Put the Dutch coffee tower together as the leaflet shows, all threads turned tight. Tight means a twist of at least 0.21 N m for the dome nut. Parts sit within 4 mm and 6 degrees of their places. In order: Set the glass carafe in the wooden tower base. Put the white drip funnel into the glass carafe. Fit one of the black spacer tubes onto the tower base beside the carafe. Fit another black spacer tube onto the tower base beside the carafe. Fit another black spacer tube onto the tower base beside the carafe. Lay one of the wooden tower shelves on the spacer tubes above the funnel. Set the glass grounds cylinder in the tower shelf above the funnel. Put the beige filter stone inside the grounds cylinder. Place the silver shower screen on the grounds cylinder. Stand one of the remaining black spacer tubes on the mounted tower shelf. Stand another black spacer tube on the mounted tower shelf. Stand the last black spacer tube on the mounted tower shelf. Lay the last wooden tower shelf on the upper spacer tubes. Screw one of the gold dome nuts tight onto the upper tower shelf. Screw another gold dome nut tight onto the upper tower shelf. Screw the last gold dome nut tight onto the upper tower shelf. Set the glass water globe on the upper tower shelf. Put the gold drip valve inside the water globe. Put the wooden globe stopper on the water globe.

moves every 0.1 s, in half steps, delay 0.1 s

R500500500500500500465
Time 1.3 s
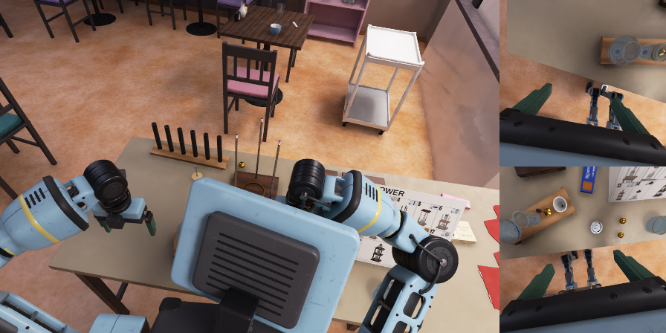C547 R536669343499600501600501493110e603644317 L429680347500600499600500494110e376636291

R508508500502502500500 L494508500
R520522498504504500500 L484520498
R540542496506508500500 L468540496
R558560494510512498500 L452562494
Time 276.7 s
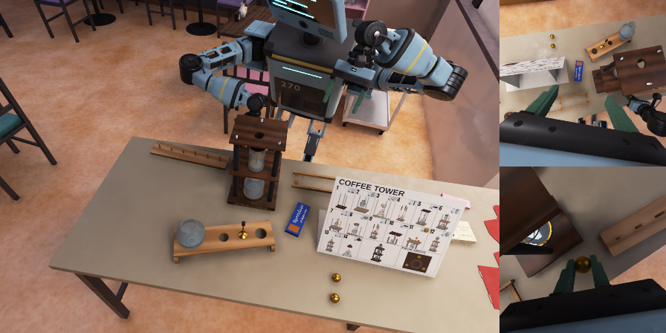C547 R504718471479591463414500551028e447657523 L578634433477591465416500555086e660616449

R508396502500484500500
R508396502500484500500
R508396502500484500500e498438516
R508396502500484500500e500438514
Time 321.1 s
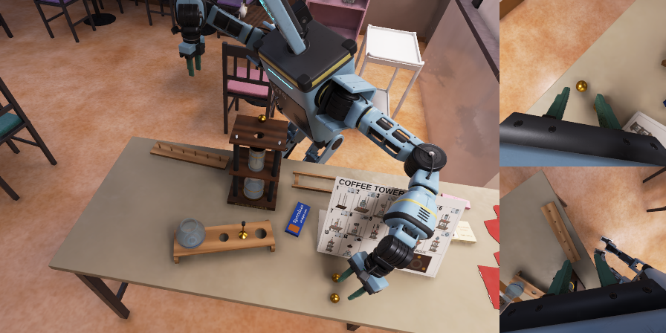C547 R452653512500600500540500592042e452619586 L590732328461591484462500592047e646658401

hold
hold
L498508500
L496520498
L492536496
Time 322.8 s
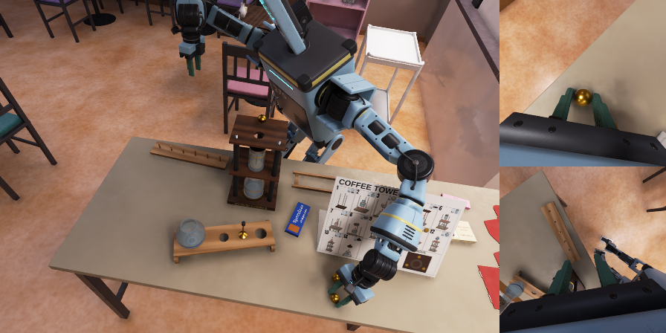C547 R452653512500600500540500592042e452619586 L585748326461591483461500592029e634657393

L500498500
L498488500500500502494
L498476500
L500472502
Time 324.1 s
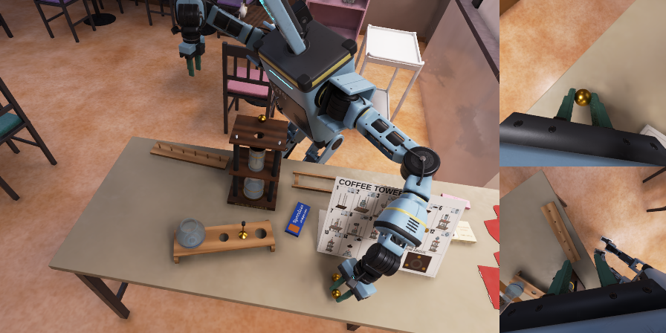C547 R453653512500600500540500592042e452619586 L584740328461591484463500593028e639656396

L460444560500514500500
L456438568500516500500
L454438570500516500500
L454438570500518500500
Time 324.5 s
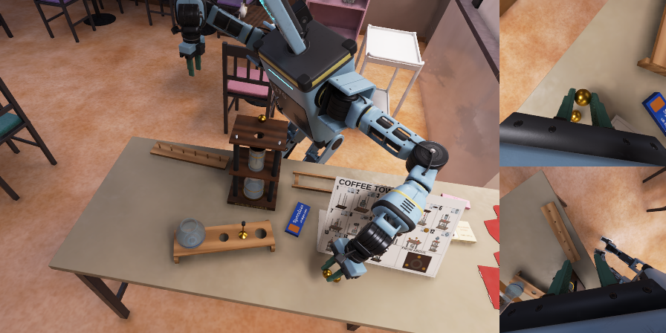C547 R453653512500600500540500592042e453619586 L575728341459591488473501596028e645655400

L456442566502518500500
L466456552502512500500e508504506
L476470534500508500500
L488486516
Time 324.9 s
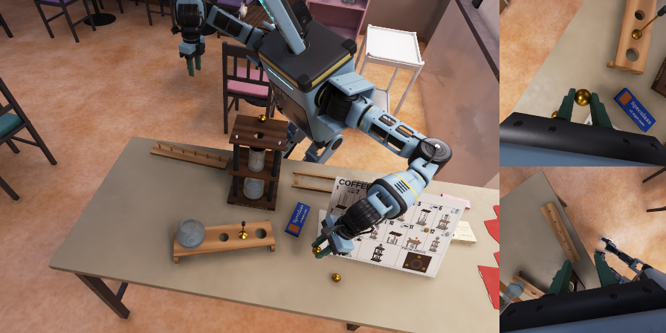C547 R452653512500600500540500592042e452619586 L566717353459591493483501599028e649654403

hold
hold
hold
B499500500
B493505501
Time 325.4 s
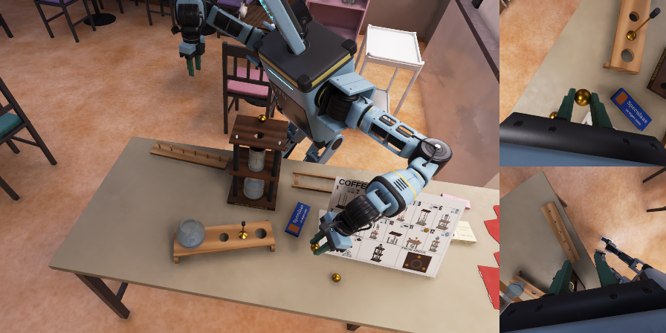C547 R453653512500600500540500592042e452619586 L565716355458591493484500599028e649655403

B482513502
B474518503
B474518503
B483512501
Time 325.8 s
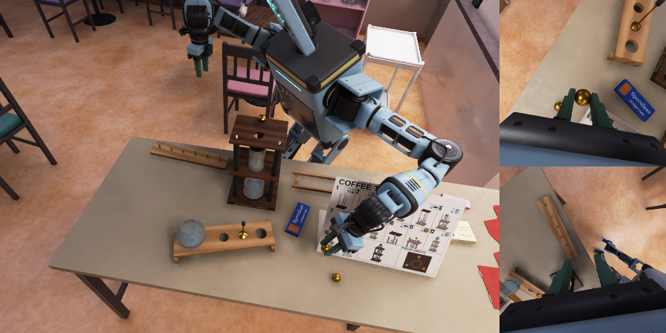C547 R463653511500600500540500592042e460619585 L576716354458591493484500599028e657655403

hold
hold
hold
hold
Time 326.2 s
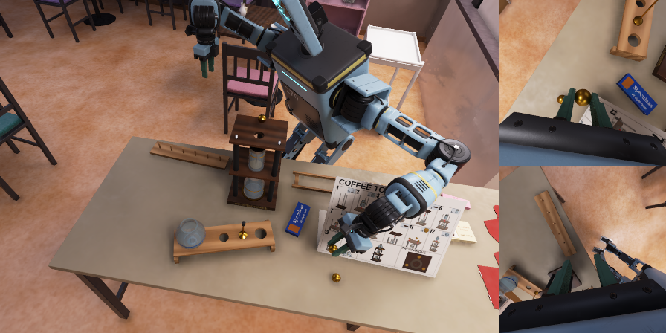C547 R465654511500600500540500592042e466619585 L579716354459591493484500599028e663655403

hold
hold
hold
L494490508500502500500
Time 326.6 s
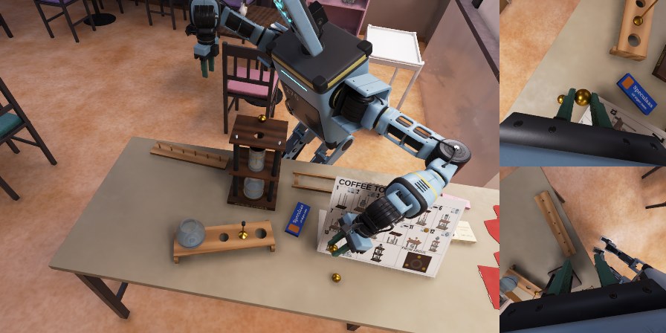C547 R466653511500600500540500592042e465619585 L579716354458591493484500599028e663655403

L488476520500506500500
L476456536500510500500
L466440550500512500500
L462430558500514500500
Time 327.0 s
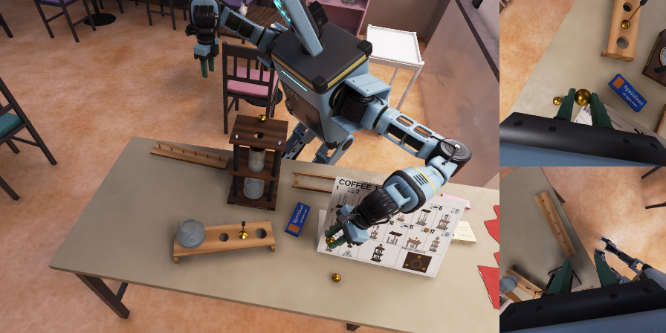C547 R466653511500600500540500592042e465619585 L575709359458591495489500599028e663654403

L460426560500516500500
L458426562500516500500
L458426562500516500500
L458426562502516500500
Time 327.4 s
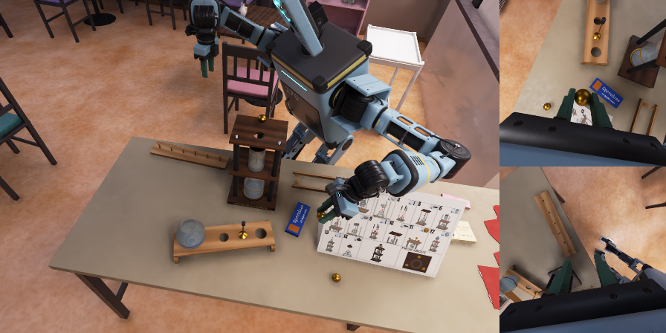C547 R466653511500600500540500592042e465619585 L566693373458591499500501600028e661653401

L458426562502518500500
L458428562500518500500
L460428560500516500500
L460426560500516500500
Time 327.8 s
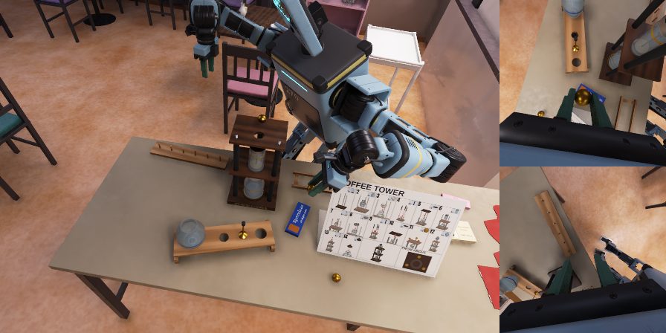C547 R466653511500600500540500592042e465619585 L557676386458591505513501599028e653651395

L460428562500516500500
L462432564500516500500
L466438566502516500500e440470480
L472452572502516500500e450470484
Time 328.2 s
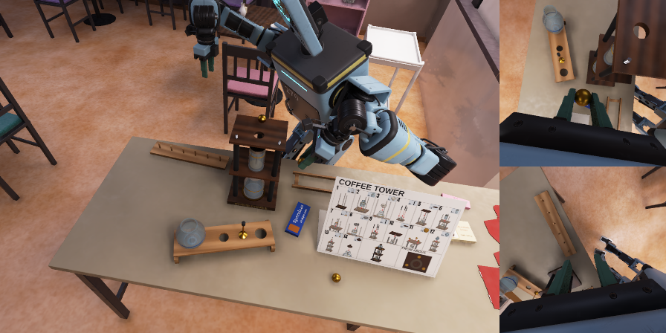C547 R466653511500600500540500592042e465619585 L548661400459591510525500597028e640647388

L474468576500516500500e450470488
L462486572500514500500
L448494560500512500500
L448500540502508500500
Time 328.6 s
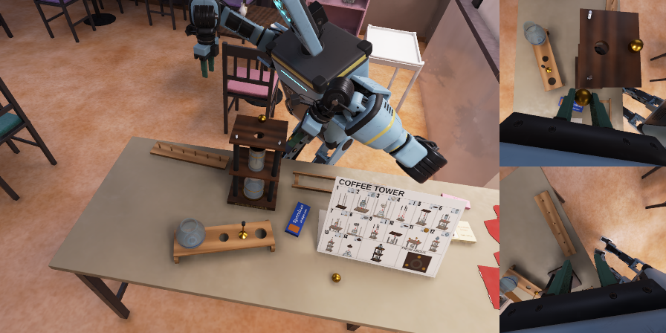C547 R466653511500600500540500592042e465619585 L540655416461591515536500593028e627640385

L460500522
L480498510500502502500
L494498502
hold
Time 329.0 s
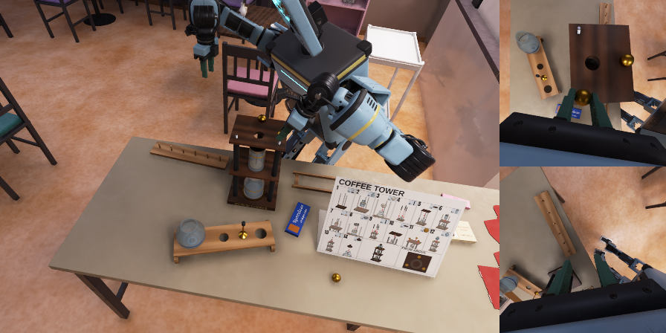C547 R466653511500600500540500592042e465619585 L533654421461591516539500592028e617638384

hold
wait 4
L500502500
L500504500
L500506502502500500500
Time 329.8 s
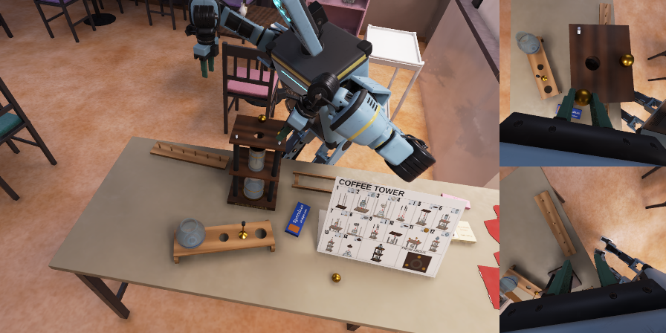C547 R466653511500600500540500592042e465619585 L533655420461591516539500592028e618638384

L498508502
L498510500
L498510500
L500510500
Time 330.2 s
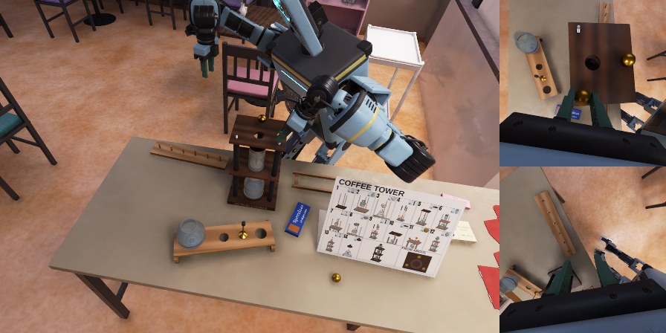C547 R466653511500600500540500592042e465619585 L533657421461590517539499592028e618639384

L500510500
L500510500
L500510500502500500500
L500510500
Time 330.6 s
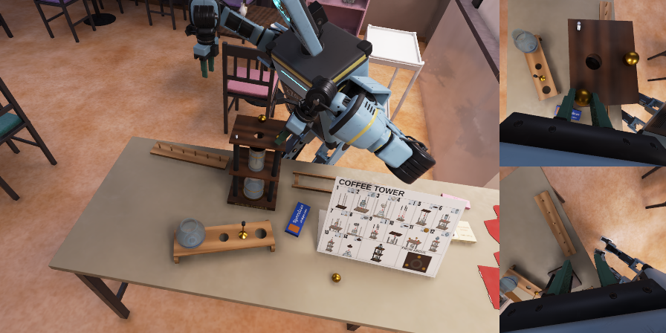C547 R466653511500600500540500592042e465619585 L532659421461590517539499592028e618640383

L500508500
L500508500
L500506500
L500500500
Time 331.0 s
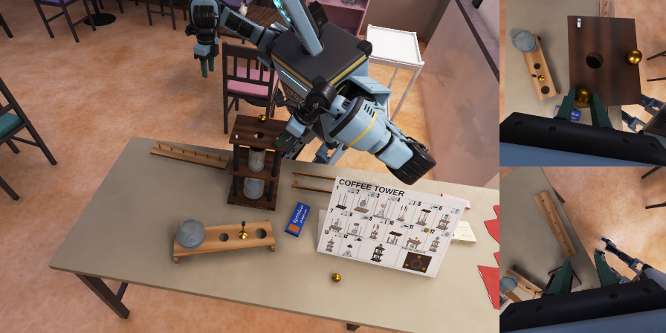C547 R466653511500600500540500592042e465619585 L533661421461590518539499592028e619640383

hold
hold
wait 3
L500500500500500500511
hold
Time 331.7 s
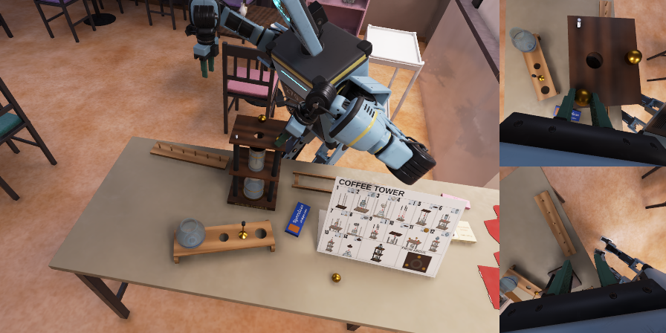C547 R466653511500600500540500592042e465619585 L533661421461590518539499592028e619641383

L500498500498500498500
L500498500492500484500
L500502500488500472500
L498504500486500466500
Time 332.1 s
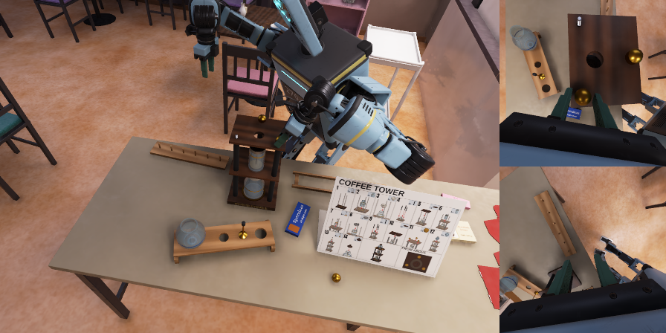C547 R466653511500600500540500592042e465619585 L533660421466593516539499592039e616639383

L500502500484500464500
L502500500484500464500
L502500500486500468500e444468512
L500500500490500480500
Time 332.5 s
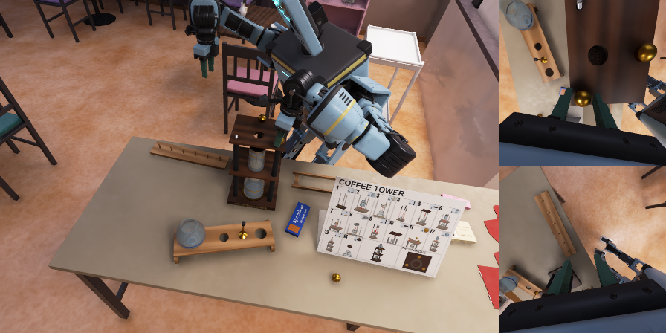C547 R466653511500600500540500592042e465619585 L533661421492600505539499592039e601633384

hold
hold
hold
hold
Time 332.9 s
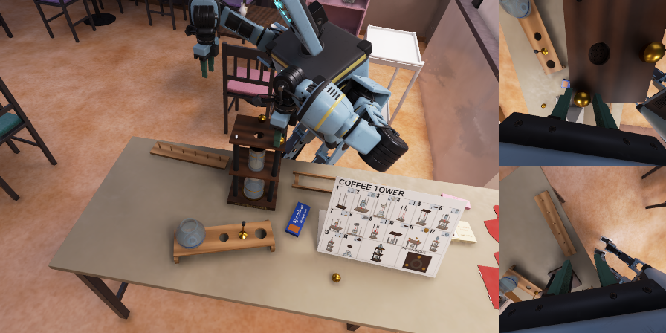C547 R466653511500600500540500592042e465619585 L533661421501600501539499592039e596630385

L500502500500468500500
L500502500502434502500e510490502
L500500500502410502500
L500500500500396500500
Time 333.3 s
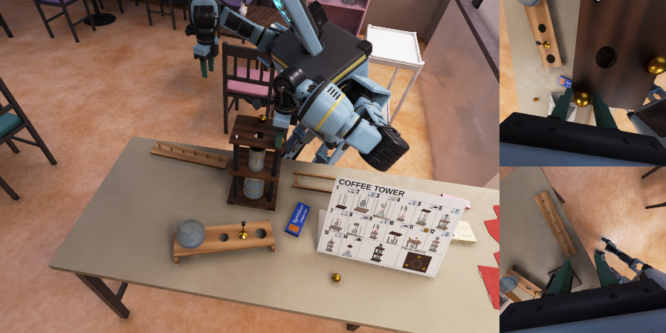C547 R466653511500600500540500592042e465619585 L533661421500600501516499599039e597629386

L500500500500392500500e508484504
L500500500500392502500
L500500500500390502500
L500500500500390502500e508484504
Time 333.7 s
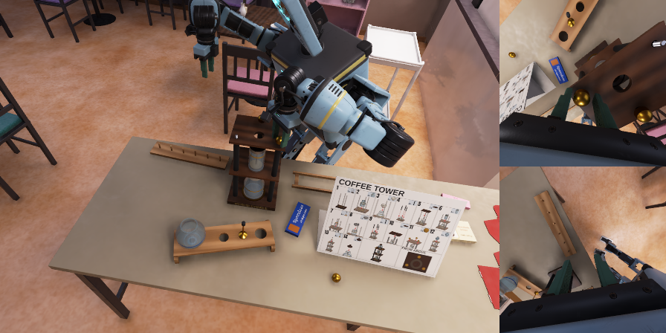C547 R466653511500600500540500592042e465619585 L533661421499600500439499579039e599626386

L500500500502390502500
L500500500502392502500
L500502500500390500500e506484506
L500502500500392500500
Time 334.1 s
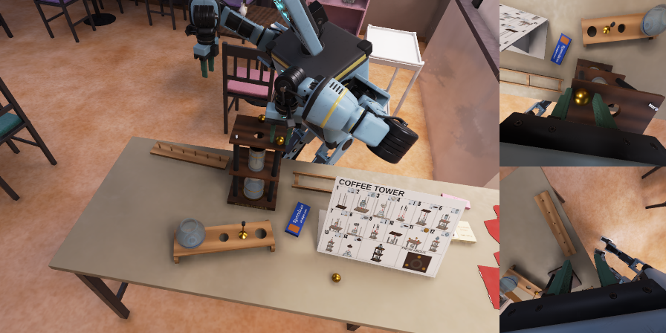C547 R466653511500600500540500592042e465619585 L533661420499600500400499507039e600624387

L500500500500406502500
L500498500500426502500
L500500500500456500500
hold
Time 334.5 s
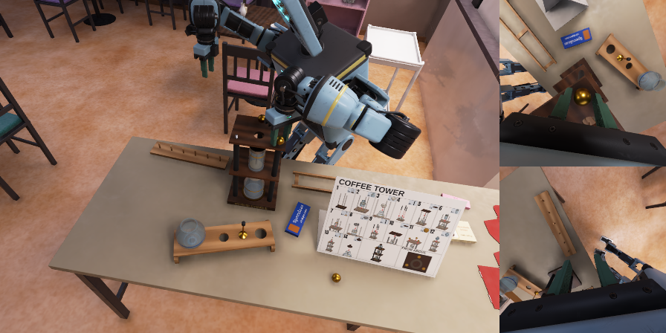C547 R466653511500600500540500592042e465619585 L533661420499600499420499440039e601621388

hold
hold
L502500500500532500486e504498500
L502500500500566500500
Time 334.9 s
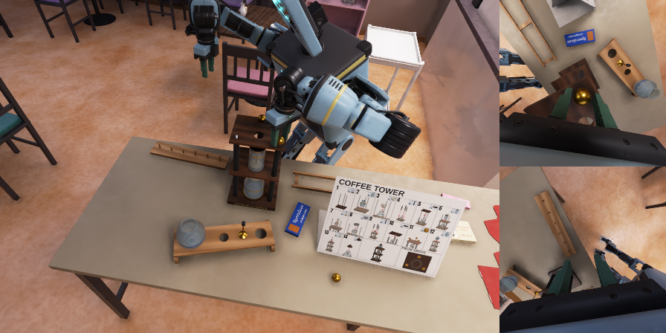C547 R466653511500600500540500592042e465619585 L533661420500600499424499435039e601620388

L500500500500588500500
L500502500500600498500
L500500500500606498500e496512496
L500500500500608498500
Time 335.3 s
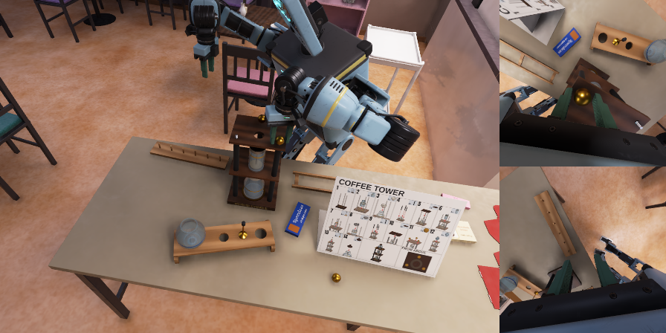C547 R466653511500600500540500592042e465619585 L533661421499600500400499492038e600623387

L498498500500608500500
L498498500500608500500e494512496
L498498500500608500495
L498498500500608500500
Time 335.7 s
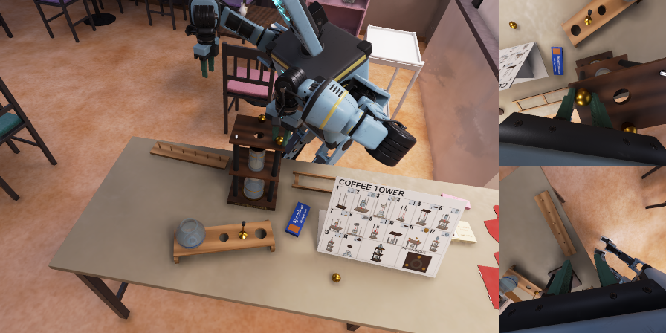C547 R466653511500600500540500592042e465619585 L533662421499600501427499568028e600626386

L498498500498608500500e492510498
L498498500498608498500
L498498502498608498500
L498500502500608500500e492512498
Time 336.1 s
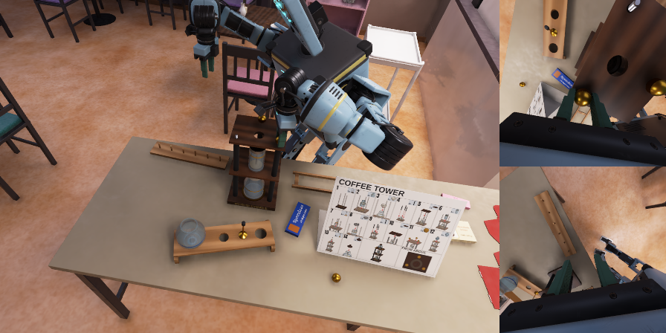C547 R466653511500600500540500592042e465619585 L533662420500600501501499600028e598629386

L498500502500608500500
L498500502500608500500
L498500502500608500500e492512498
L498500502500608500500
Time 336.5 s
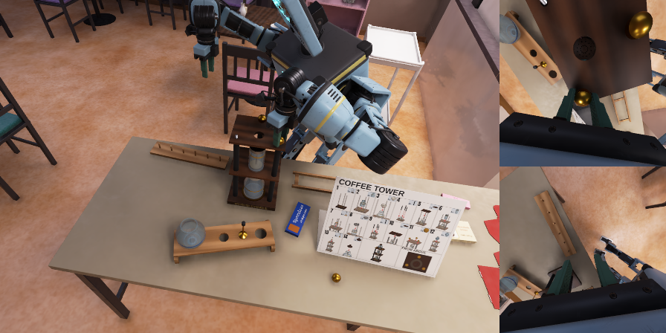C547 R466653511500600500540500592042e465619585 L533662420501600501574499567028e596632385

L498500502500608498500e492506500
L498500502498606498500
L498500502498594500500e504488502
L500500502500570500510e518466506
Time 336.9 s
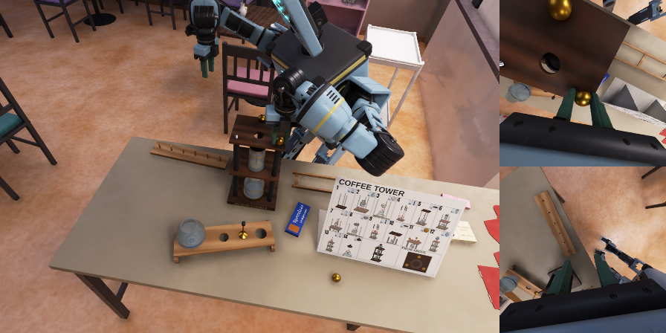C547 R466653511500600500540500592042e465620585 L533662420501600500600499491028e594634385

L500500502500512500500
L500500502500454500500e506484504
L500498502500416500500
L500498500500398500500
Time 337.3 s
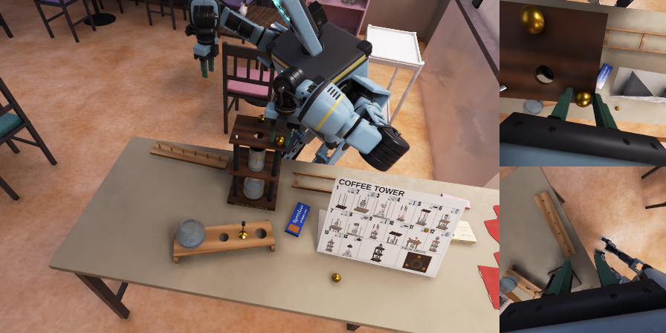C547 R466653511500600500540500592042e465619585 L533662421501600500598499479038e597629386

L500500500502392500500e508486504
L500500500500392502500
L500500500500392502500
L500500500500392502500e510484504
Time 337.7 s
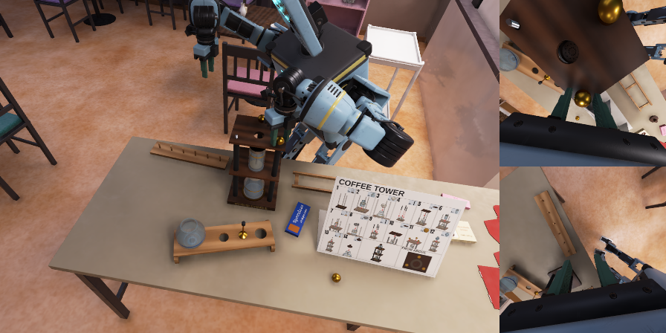C547 R466653511500600500540500592042e465620585 L533662421501600501583499556038e598626386

L500500500500392500500
L500500500502392502500
L500500500502392502500e510488504
L500500500500392500500
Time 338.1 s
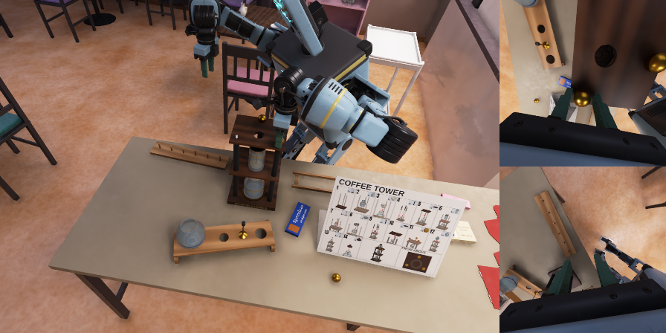C547 R466653511500600500540500592042e465619585 L533662421500600501515499599038e600624387

L500500500500392500500e506480508
L498500500500392502500
L500498500500392502500
L500500500500392502500e508484506
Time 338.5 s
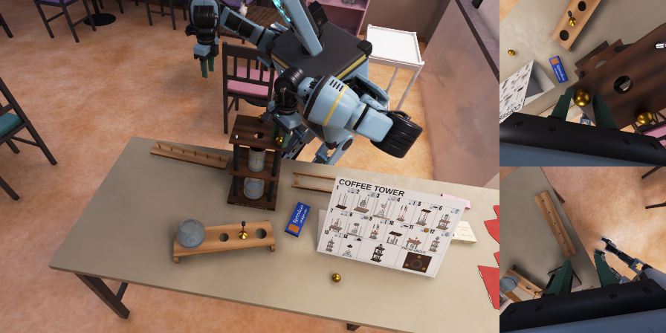C547 R466653511500600500540500592042e465619585 L533662421499600500437499578038e602620389

L500500500500394502500
L500500500500392500500
L500500500502392502500e506484508
L500500500500394502500
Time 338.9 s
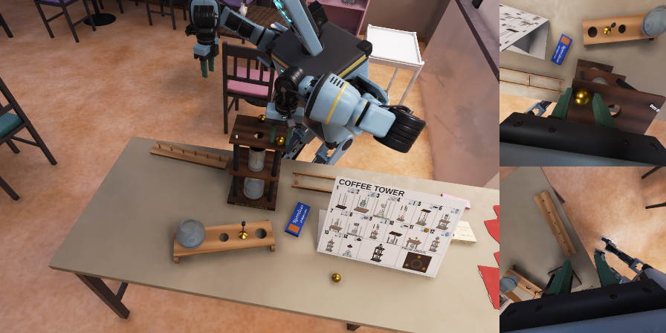C547 R466653511500600500540500592042e465619585 L533662421500600499400500506038e603617390

L502500500500406500500e496504498
L500500500500424502500e494520490
L500500498500456502500
hold
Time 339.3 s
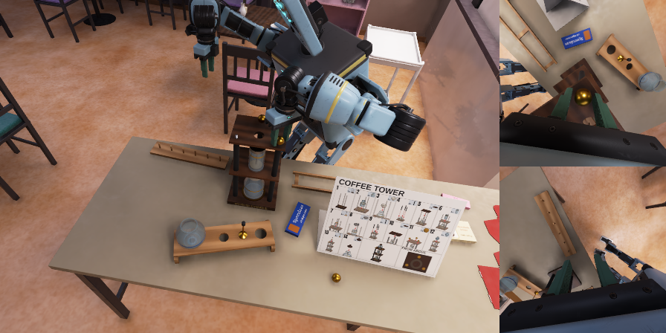C547 R466653511500600500540500592042e465619585 L533662421499600499420499440038e603617390

hold
hold
L500500500500532500487
L500500500500566498500
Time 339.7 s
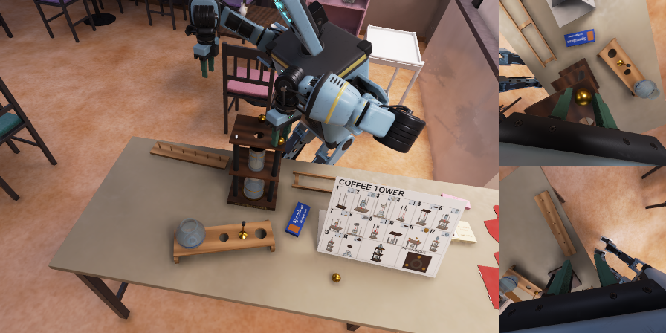C547 R466653511500600500540500592042e465619585 L533662421499600499424499435038e603617390

L500502498500588498500
L498502500500600500500
L500500500500606498500e494512496
L500500500500608498495
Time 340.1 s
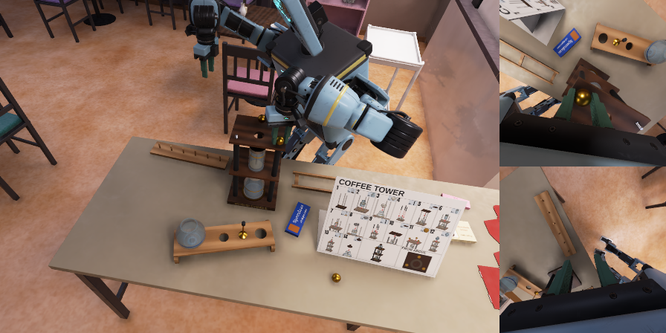C547 R466653511500600500540500592042e465619585 L533662420499600500400499492028e602621388

L500500500500608500500
L500500500500610500500e494512496
L500500500500608498500
L500500500500608498500
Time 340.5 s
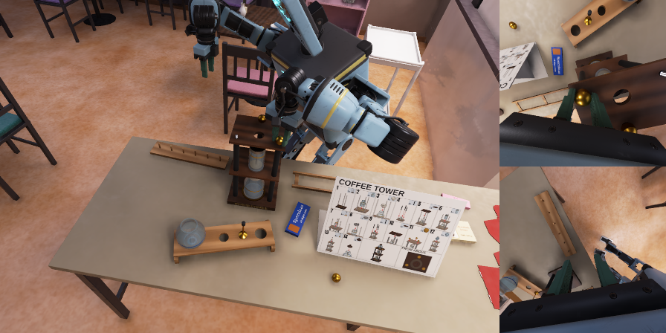C547 R466653511500600500540500592042e465619585 L533662420499600501427499569028e601624387

L500500500498608498500e492510498
L500500500498608500500
L500500500500608500500
L500500500500608498500e488512498
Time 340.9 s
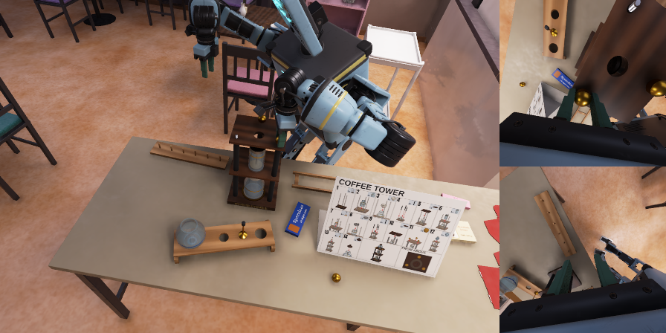C547 R466653511500600500540500592042e465619585 L533662420500600501501499600028e599627386

L500500500498608498500
L500500500498608500500
L500500500500608500500e494510498
L500500500500608498500
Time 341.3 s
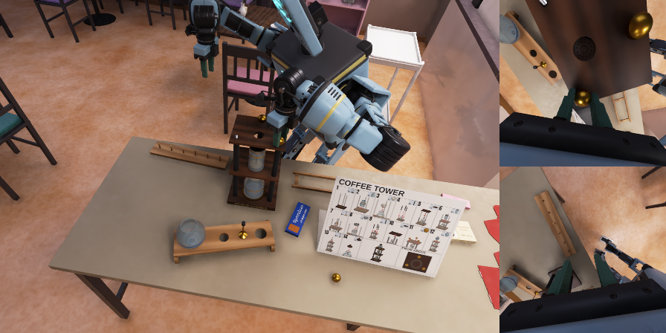C547 R466653511500600500540500592042e465619585 L533662420501600501574499567028e597630385

L500500500500608500500
L500500500500606498500e492506500
L500500500498594498500e506482504
L500500500500570500510e512474506
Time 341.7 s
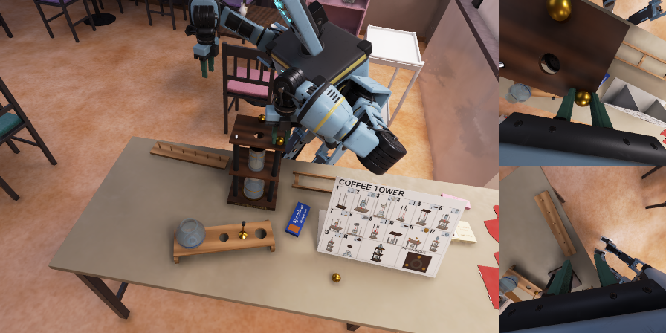C547 R466653511500600500540500592042e465619585 L533662420501600500600499491028e596632385

L500500500500512500500
L500500500500452500500
L500502500500416500500e506486504
L500500500500398500500
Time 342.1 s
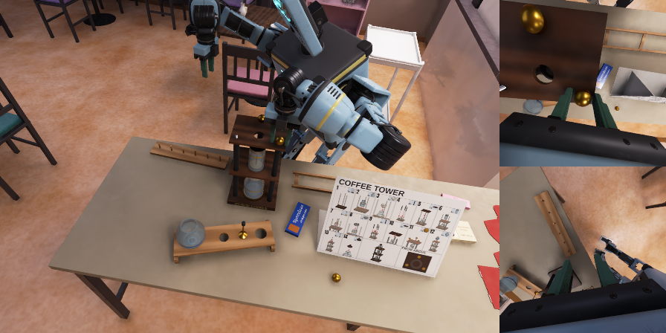C547 R466653511500600500540500592042e465619585 L533662420501600500598499479038e597629386

L500498502500392502500
L500500502500392502500e508484504
L500500500500394500500
L500500500500392500500
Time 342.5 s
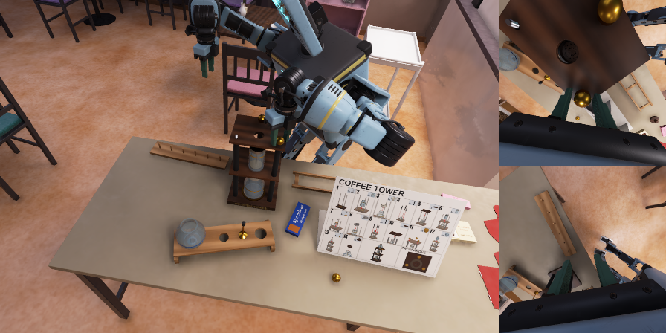C547 R466653511500600500540500592042e465619585 L533662421501600501583499556038e599625387

L500502500502392502500e508486506
L500500500500392502500
L500498500500392502500
L500498500500394502500e508484506
